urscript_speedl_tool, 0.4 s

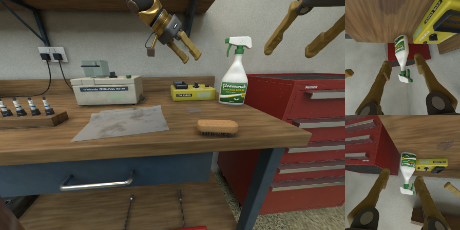R 253 -39 289, 19 61 77, -94 -11 32, 60. L 63 -37 472, 71 64 29, -45 11 88, 56. Camera 1020, 0 37 93, 100 1 0

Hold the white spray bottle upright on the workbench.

speedl(in_tool([-0.070, -0.015, 0.113, -0.18, -0.64, -0.23]), a=5) # right
rq_move(102) # right
speedl(in_tool([-0.091, -0.019, 0.151, 0.21, -0.60, 0.24]), a=5) # left
rq_move(112) # left
